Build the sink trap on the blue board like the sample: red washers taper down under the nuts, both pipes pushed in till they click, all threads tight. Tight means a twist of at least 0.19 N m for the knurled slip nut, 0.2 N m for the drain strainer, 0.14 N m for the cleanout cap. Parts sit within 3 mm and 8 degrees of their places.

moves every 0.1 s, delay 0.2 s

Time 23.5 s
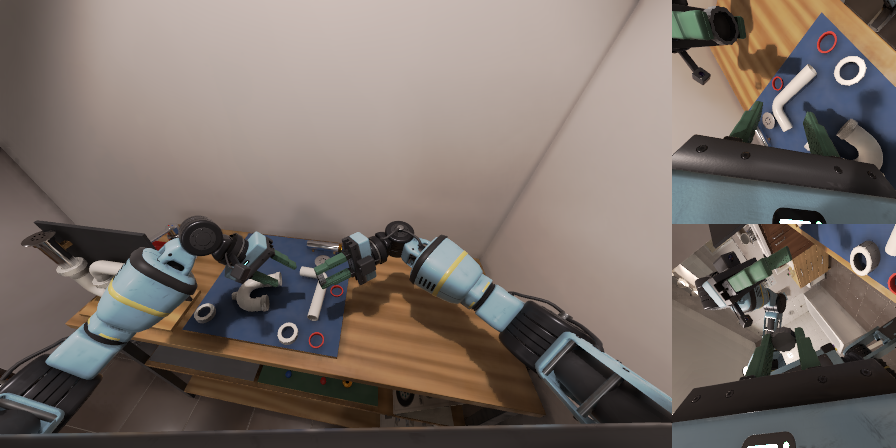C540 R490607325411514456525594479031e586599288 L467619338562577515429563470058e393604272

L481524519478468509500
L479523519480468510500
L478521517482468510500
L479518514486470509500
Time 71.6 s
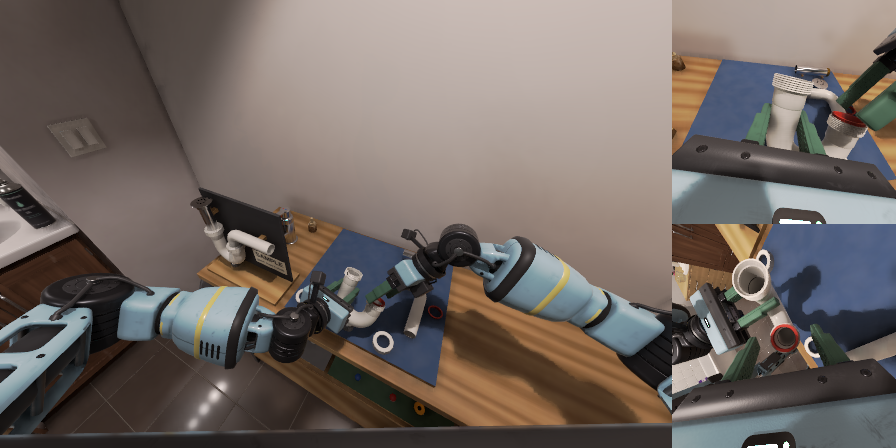C540 R525622324439580499569553549072e619585275 L508628337555539574579505439035e405583294

R507516487510482480500 L495495512510500503500
R501528484510479478500 L495494514511500503500
R498534482509478478500 L494494515511500504500
R497534483506480479500 L494494515510500504500
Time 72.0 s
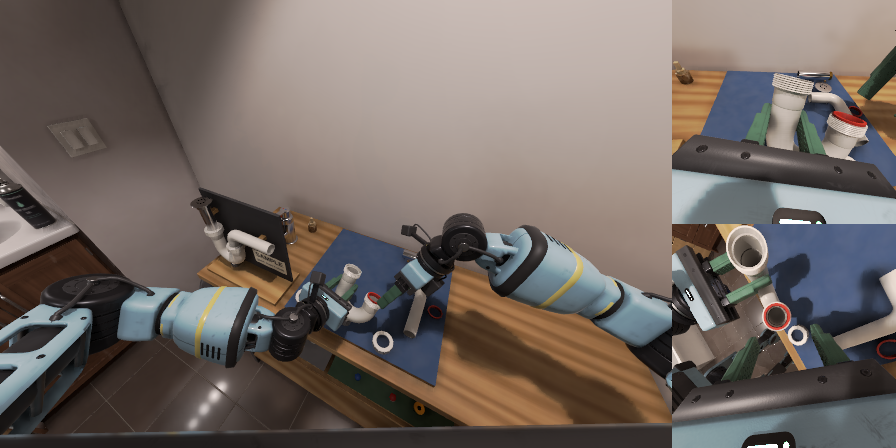C540 R532621321457590499567533566072e618581278 L506627340554533578578514439035e405584294

R498532485504482482500 L495495512508500503500
R498526488503484485500 L496496510507500502500
R498520490502488488500e482502512 L497497508506500502500
R499513494501492491500 L498498505504500502500
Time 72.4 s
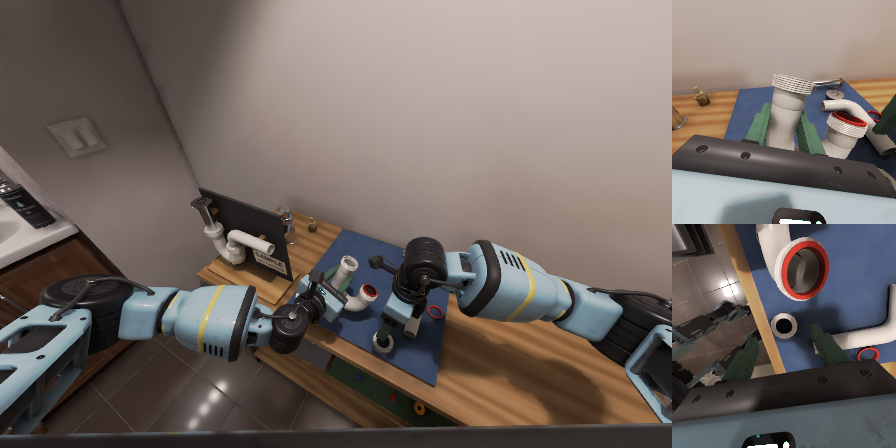C540 R531636313487599500549507587072e609584284 L504625346553524582577527442035e404584294

R500506498
hold
hold
hold
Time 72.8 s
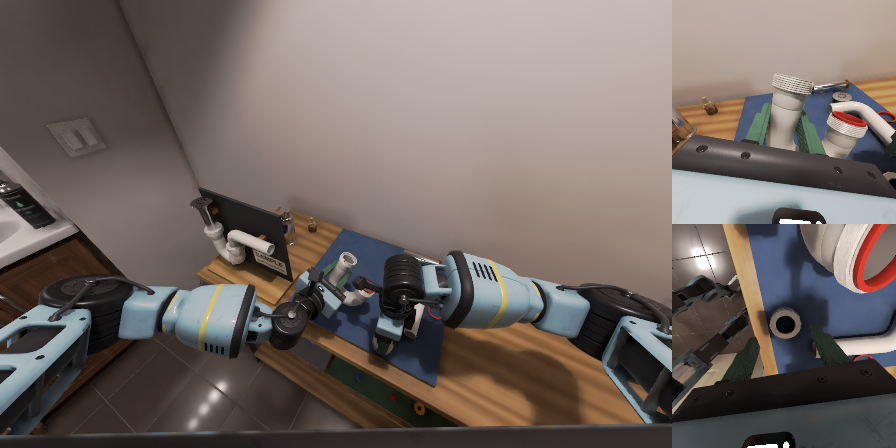C540 R530642310500600501538499592072e604585288 L503623349552520583576533444035e404584294

hold
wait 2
R500509500
R501517501
R501520501
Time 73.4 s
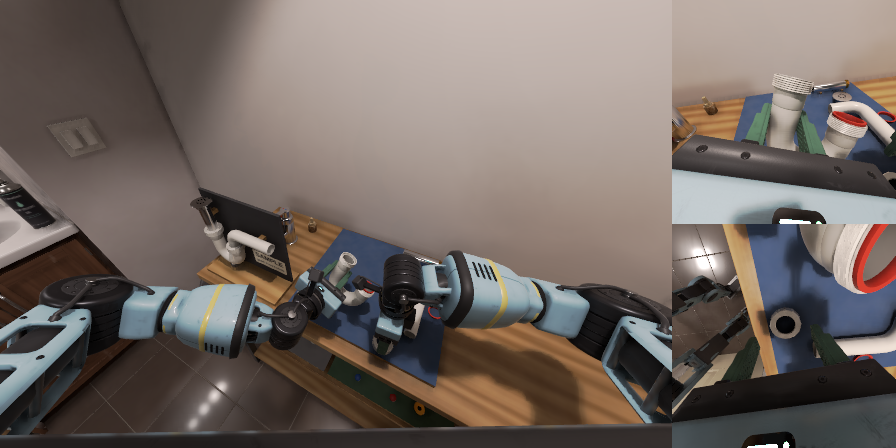C540 R530642310500600500538500592072e604585288 L503624349552520583576532444035e404584294

R500519501 L500500500
R499517500
R500514500
R500511500
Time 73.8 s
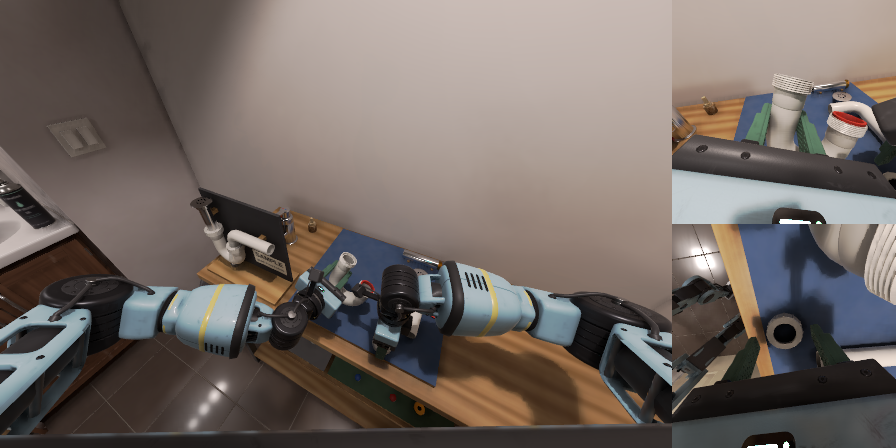C540 R530651311500600500538500592072e603588286 L503624349552520583576532444035e404584294

R500509500
R500505500
hold
hold
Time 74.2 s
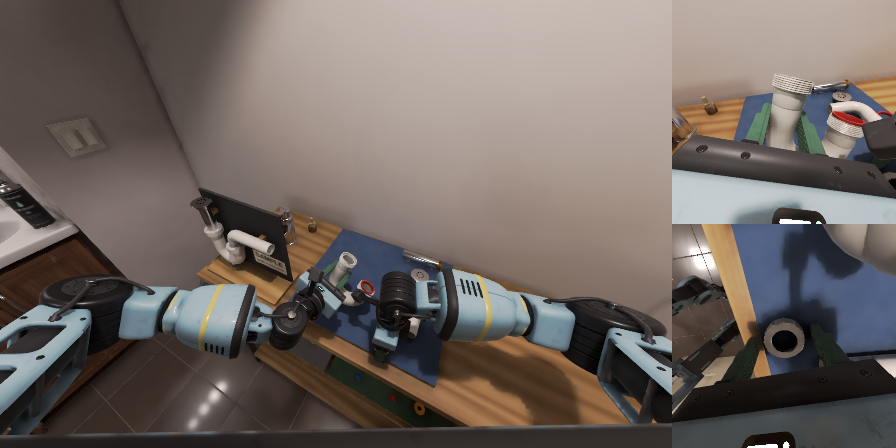C540 R530655311500600500538500592072e603590285 L503624349552520583576532444035e404584294

R500500500500500500460
R500500500500500500460
R500500500500500500460
R500499500500500500460
R500500500500500500490
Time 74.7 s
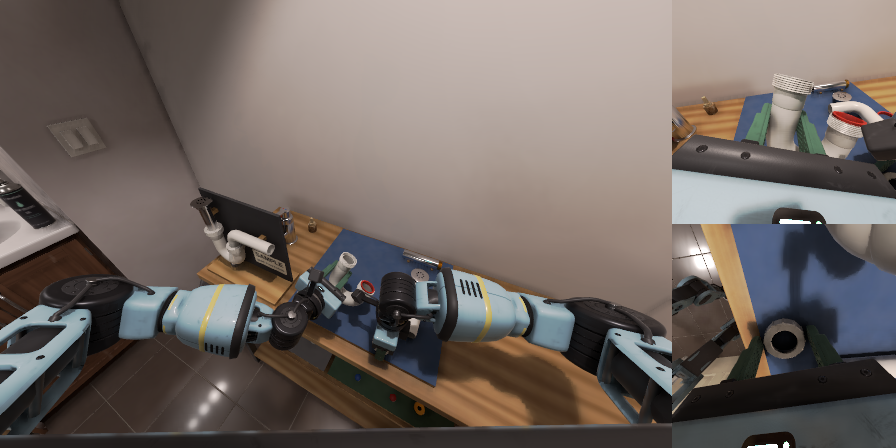C540 R530655311500600500538500592055e603591285 L503624349552520583576532444035e404584294

R500500500500500500490
R500500500500500500490
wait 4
R500489500
R500478500499499501500
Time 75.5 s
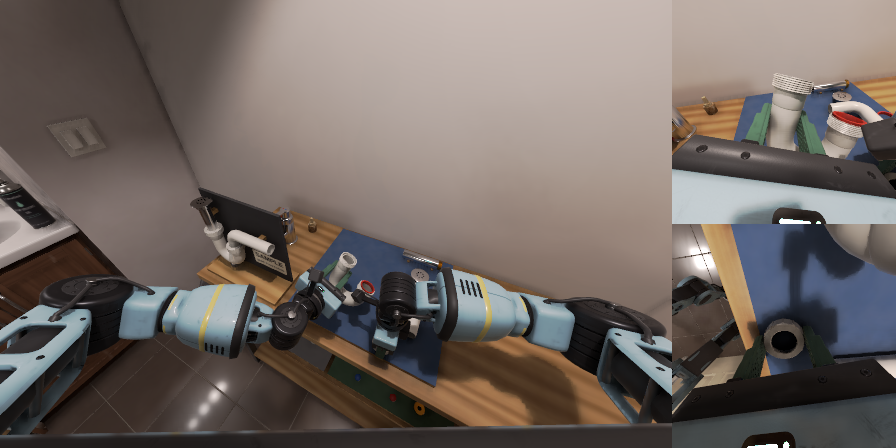C540 R530655311500600500538500592052e603590285 L503624349552520583576532444035e404584294

R500468502499496503500
R499462505498491506500
R498457514498484512500
R496455522498478517500
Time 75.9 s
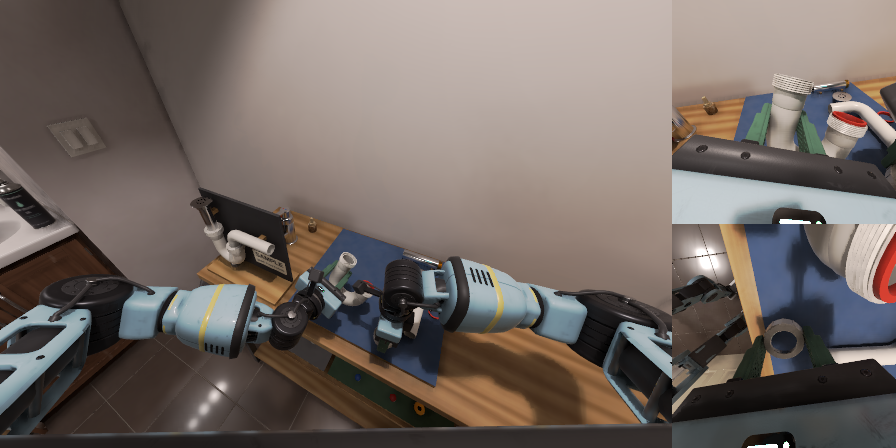C540 R530644311497600500534502594052e604587286 L503624349552520583576532444035e404584294

R494458530499477519500
R492463534500477519500
R490472533502480517500
R488479530503483515500
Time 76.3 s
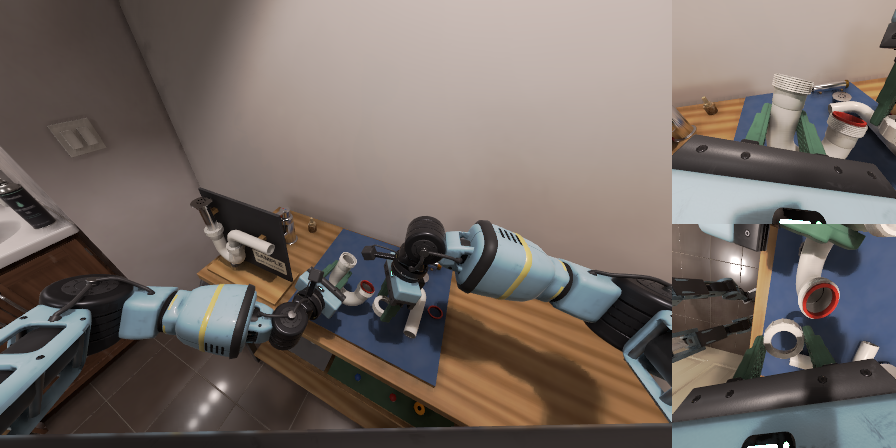C540 R528626322474596493502508600052e609579287 L503624349552520583576532444035e404584294

R489486526503486513500
R490491521503490510500
R494496512502495506500
R498499504501498502500
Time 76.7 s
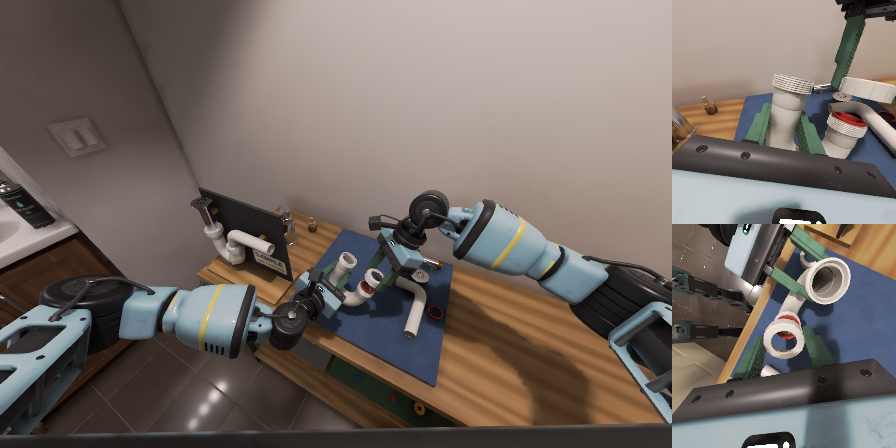C540 R524618334456589487477502597052e606577290 L503624349552520583576532444035e404584294

hold
hold
hold
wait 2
R500506497
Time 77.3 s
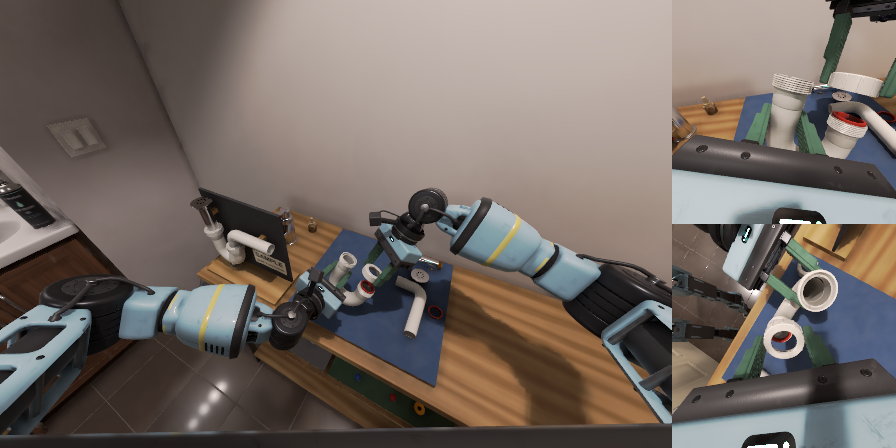C540 R523617336454588487473500596052e604578291 L503624349552520583576532444035e404584294

R500511494
R499514493
R498513495
R497512497501501500500
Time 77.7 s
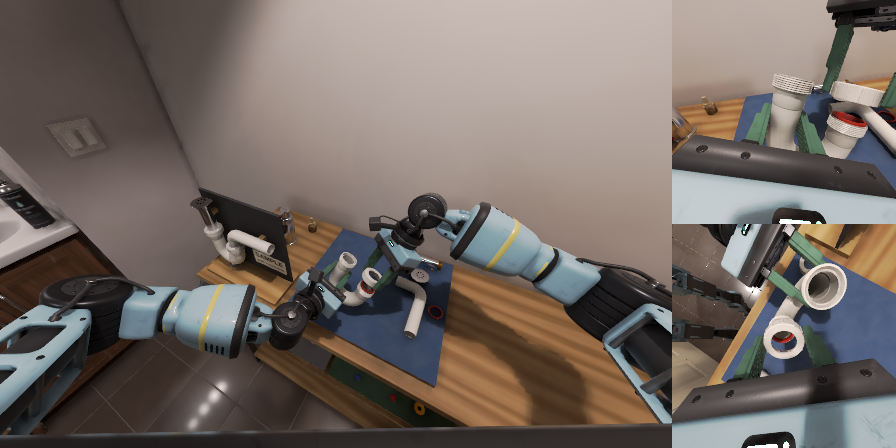C540 R523620335454588487473500596052e605579290 L503624349552520583576532444035e404584294

R496510497
R496508498
R496507499
R497506500
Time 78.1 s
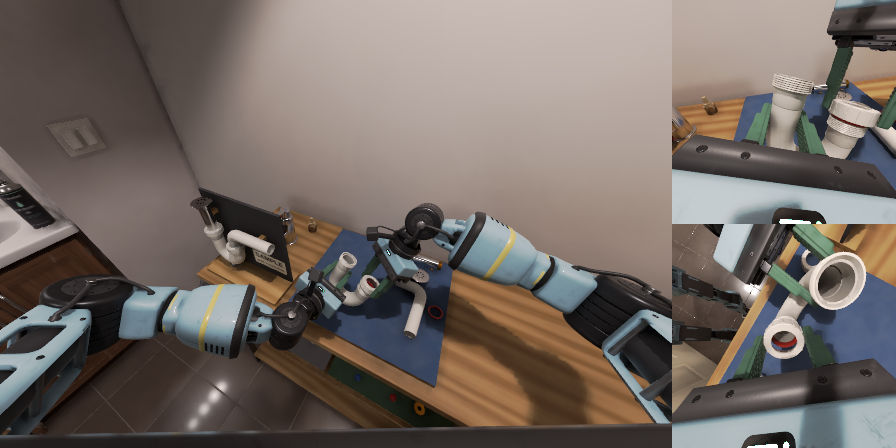C540 R521625333454588488474500597052e605581289 L503624349552520583576532444035e404584294

R497505499
R498504499 L502497500500500498500
hold
hold
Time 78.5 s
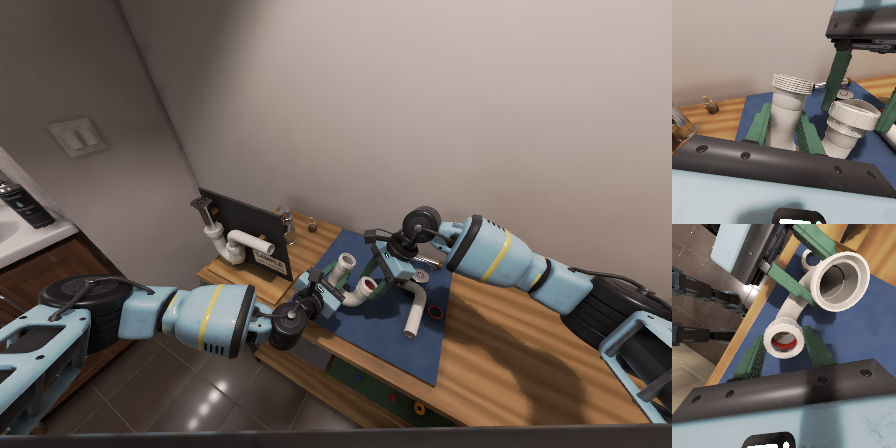C540 R520627333453588489474499597052e604582289 L503624349552521583576533444035e404584294

hold
hold
R500501499489518497500
R500500499479536495500
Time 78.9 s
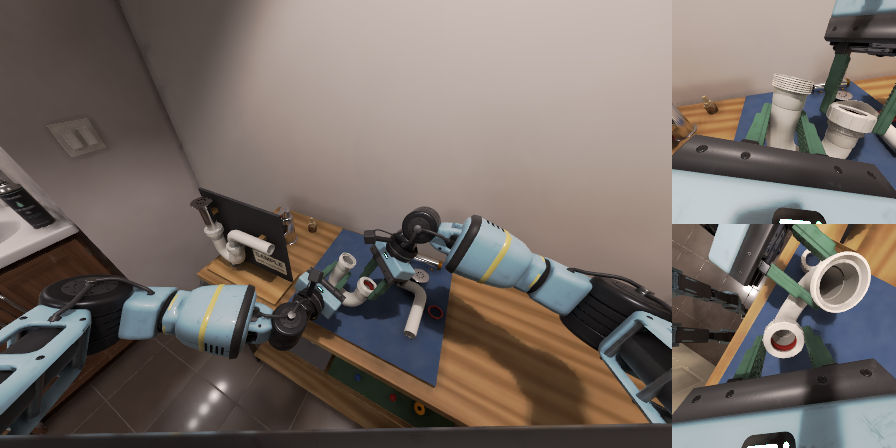C540 R520627333453588489474499597051e604583289 L503624349552521583576533444035e404584294

R500500500476543494500
R499501500475543494500
R499501499475544494500
R499501499475544494500
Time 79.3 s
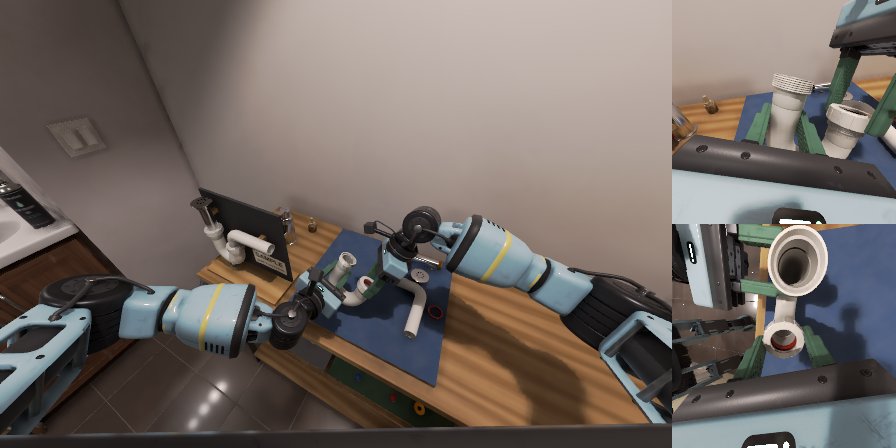C540 R520627333453588489525525593051e604583289 L503624349551521583576533444035e404583294

R500501499475544495500
R500501499475545495500
R500501500475544495500 L501499499
R499501500476544495500
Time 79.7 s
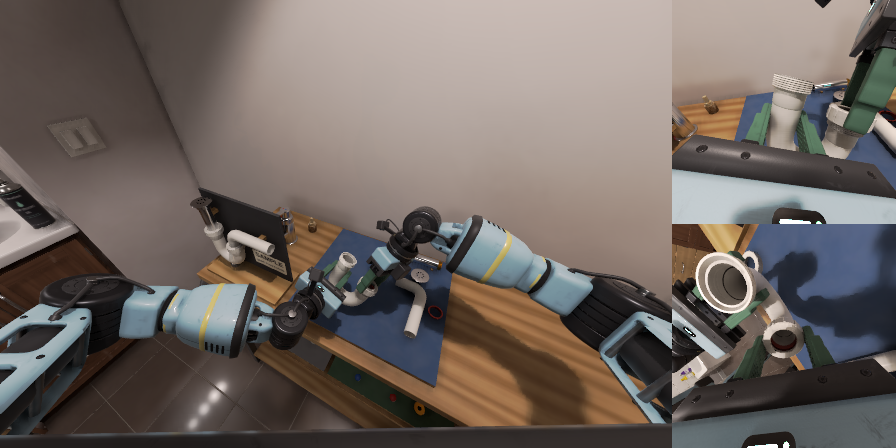C540 R520627333453588489576547545051e604583289 L503624349552521583576533444035e405583294

R500501500476544494500
R500501500476544495500e501497500
R500501500476544495500
R500501500476544495500
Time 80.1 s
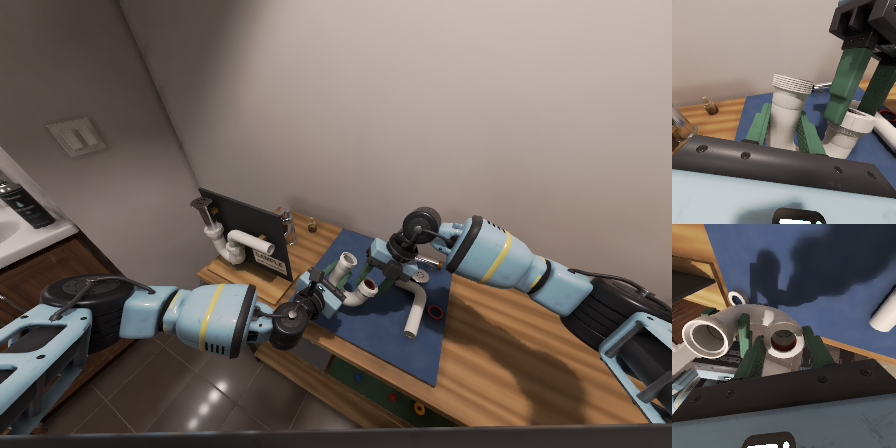C540 R520627333453588489588544480051e604583289 L503624349552521583576533444035e405583294

R500501500476544495500
R500500500477545495500
R501499500477545495500
R502498500477545495500
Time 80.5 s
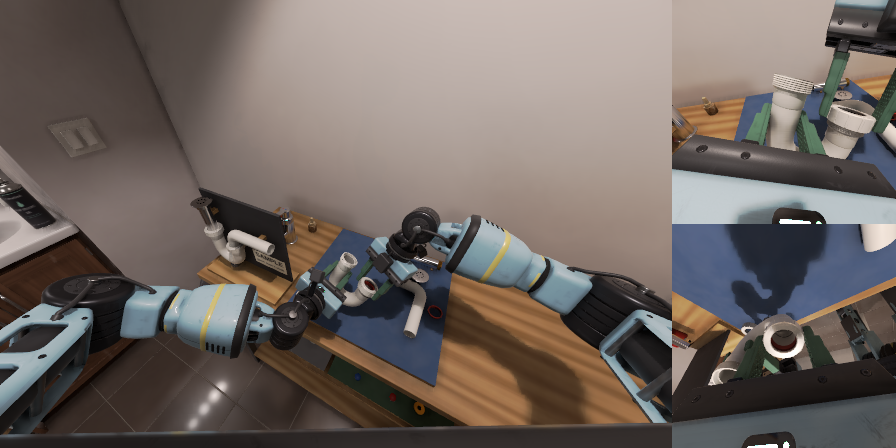C540 R520627333454588489549515414051e604582289 L503624349552521583576534444035e405583294

R502497501477545495500
R502497501479541495500
R502498501487526497500
hold
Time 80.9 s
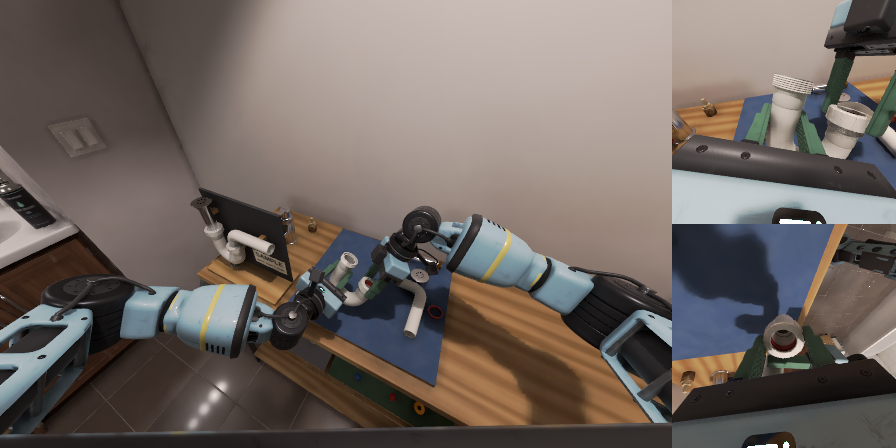C540 R520626333454588489485480403051e604582289 L504623349553519583576533444035e405584294

R502498500500502500500
hold
hold
R501499501
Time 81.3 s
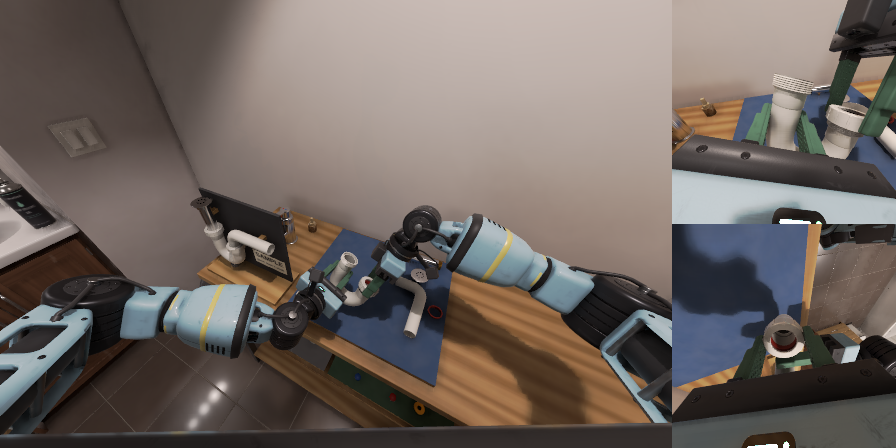C540 R521626333454588489470473409051e604582289 L504623349553519583576532444035e405584294

hold
hold
R500500500500500500500
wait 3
R500500500500500500500
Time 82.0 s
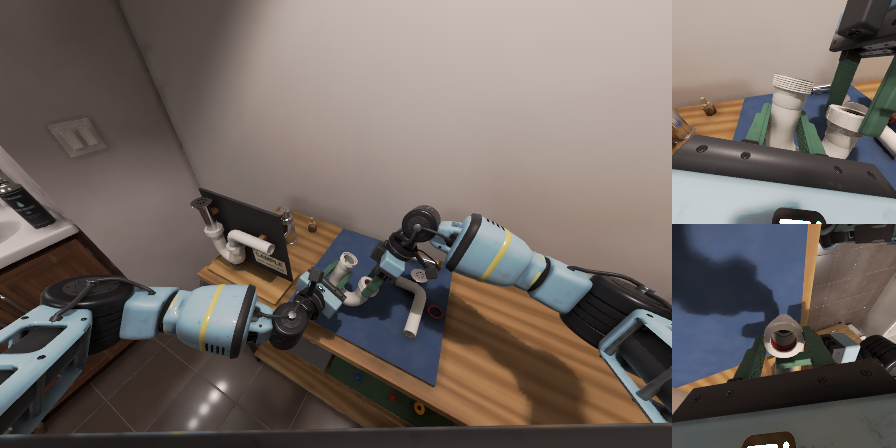C540 R520626333454588488469472409051e604582289 L503624349553520583576532444035e404584294

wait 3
R501500500500500500511
hold
hold
R500499500
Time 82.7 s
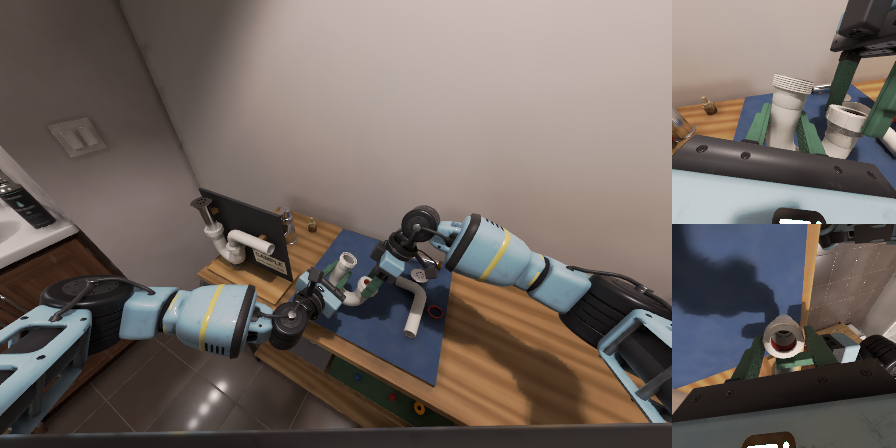C540 R520627333454588488469472409062e604582289 L503624349552520583577532444035e404584294

hold
R500499500508487502500
R502499500519468505500
R502499500524456506500
R501499500525453506500
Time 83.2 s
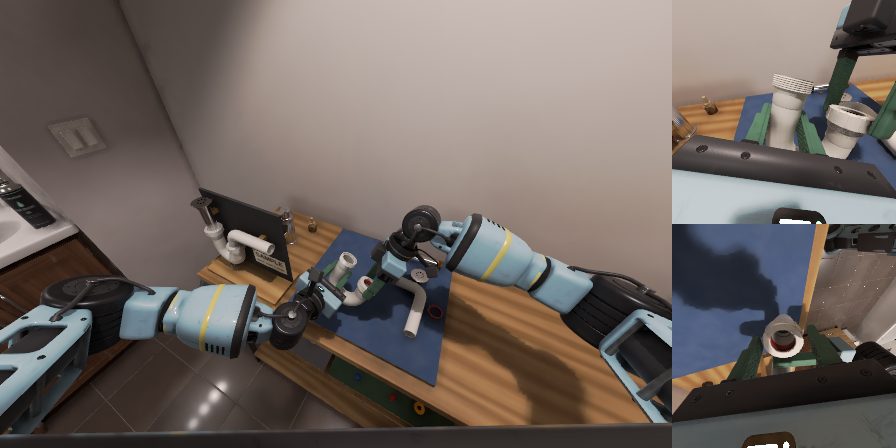C540 R520626333454588489483479404062e604582289 L503624349552520583577532444035e404584294

R499500500526452506500
R499500500526452507500
R499500500526452506500
R500500500526452506500
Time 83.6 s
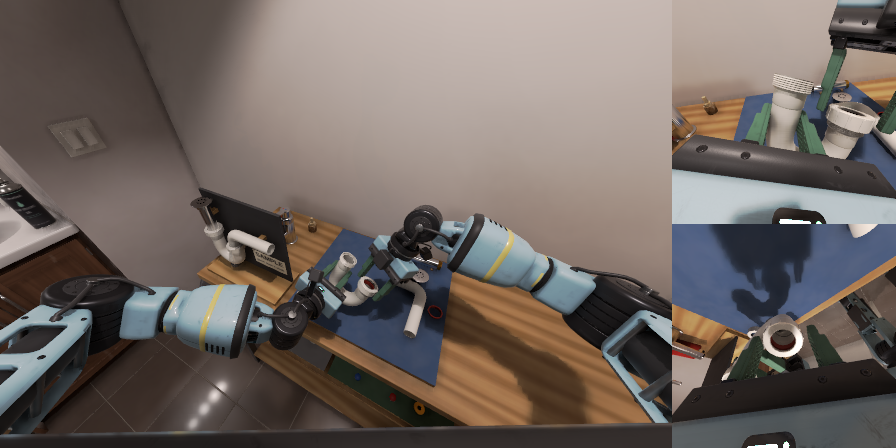C540 R521626333454588490551517416062e605582289 L503624349552520583577532444035e405584294

R500501500525452506500
R500501500525452506500
R499500500526452506500
R499500500526452506500
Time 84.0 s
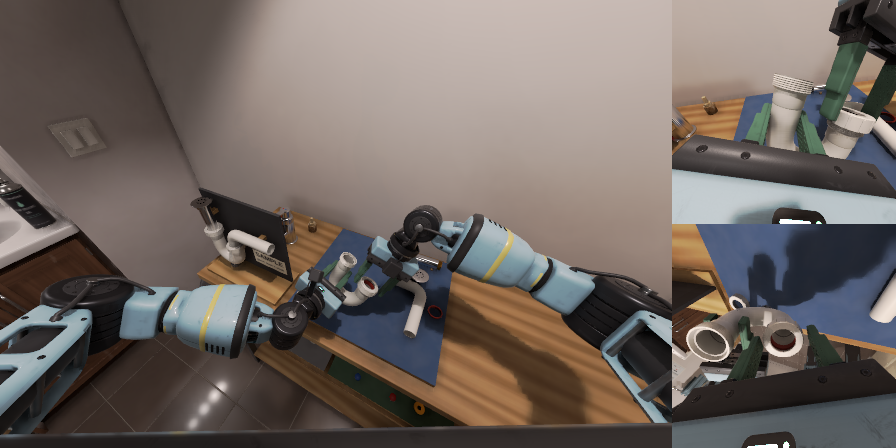C540 R521626333454588490586542472062e605582289 L503624349552520583577532444035e404584294

R500500500525452506500
R500500500525452506500
R500500500526452507500
R500500500526452507500
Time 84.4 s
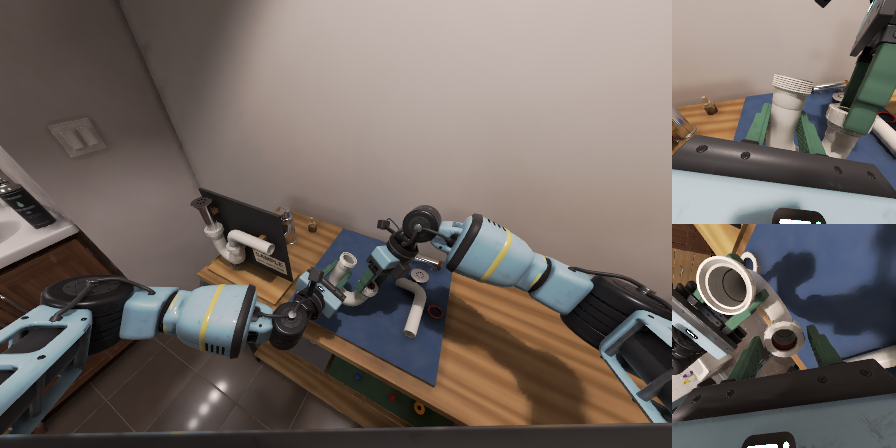C540 R521626333454588489568543559062e604582289 L503624349552520583577532444035e404584294

R500501500525452506500
R499501500525452506500
R499500500525453506500
R500500500526452506500
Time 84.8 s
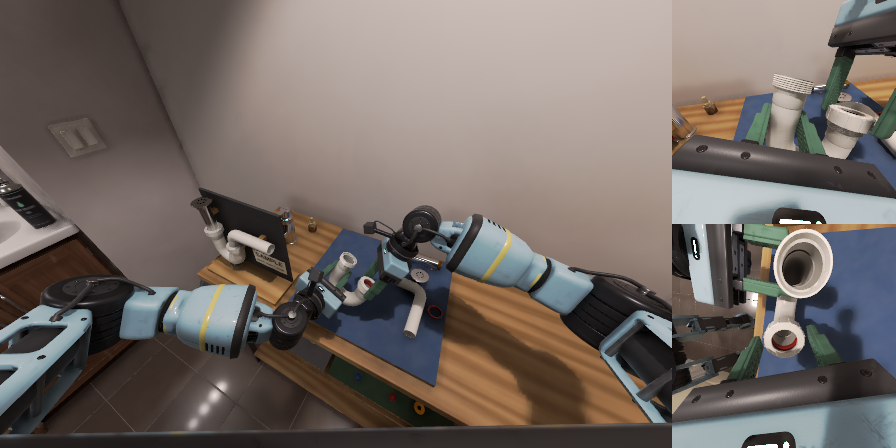C540 R520626333454588489505514599062e604582289 L503624349552520583577532444035e404584294

R500500500526452507500
R500501500525452507500
R500500500525452506500e501496501
R499500500526453506500
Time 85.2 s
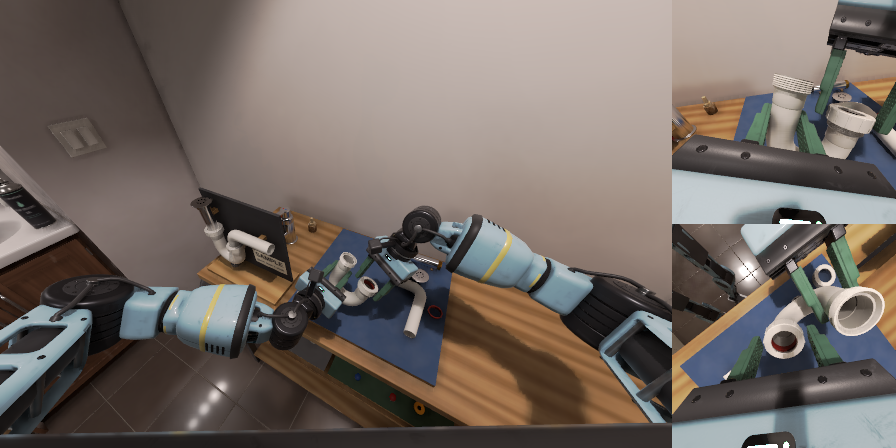C540 R520626333453588490438476575062e604582289 L503624349552520583577532444035e404584294

R500500501526453506500
R500501500525452506500
R500500500525452506500
R499500500526452506500
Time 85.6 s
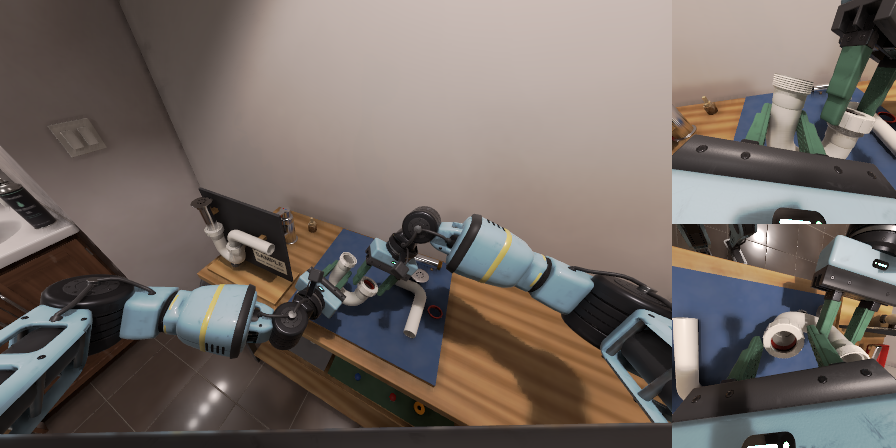C540 R520627334454588490411454504062e605582289 L503624349552520583577532444035e404584294

R499500500519465505500
R500500500509484502500
R500500500502496500500
hold
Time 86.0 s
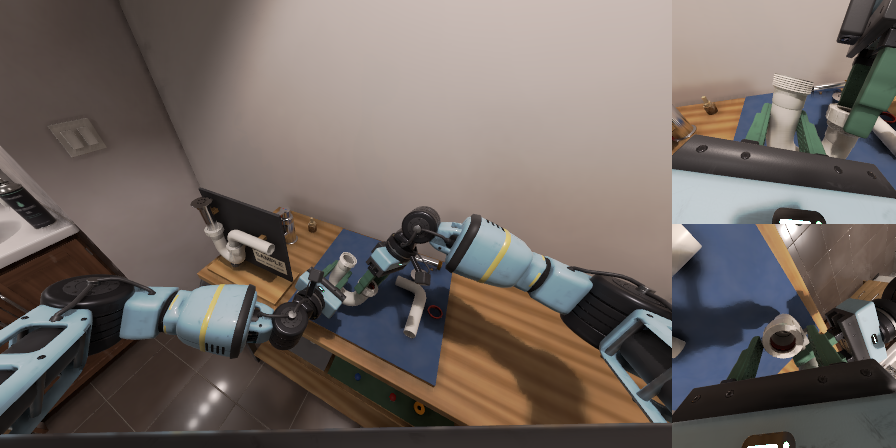C540 R520627334453588490432457441062e604582289 L503624349552520583577532444035e405584294

R500500500500500500460
R500499500500500500460
R500500500500501500460
R500499500500500500460
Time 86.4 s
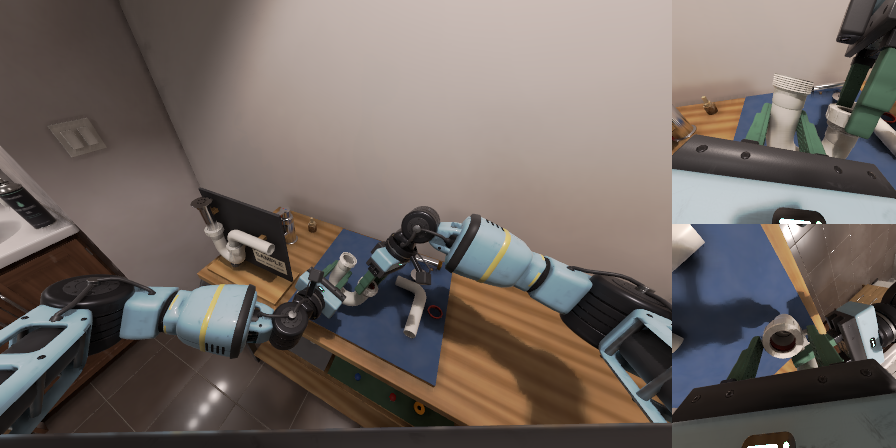C540 R520627334454588490432457440055e604582289 L503624349552520583577532444035e405584294

R500500500500500500490
R500500500493513499490
R500500500483532496490
R500499500476544495500
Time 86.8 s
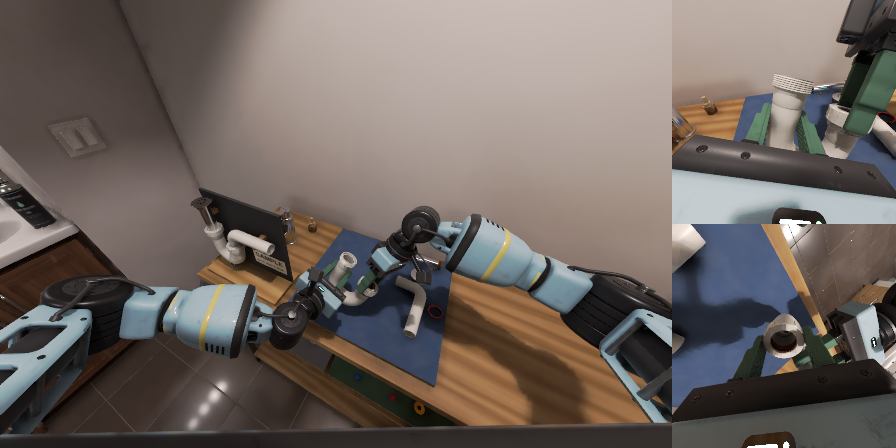C540 R520627334454588490431457442051e604582289 L503624349552520583576532444035e404584294

R499499500475548494500
R499499500475548495500
R499499500475548495500
R500499500475549495500
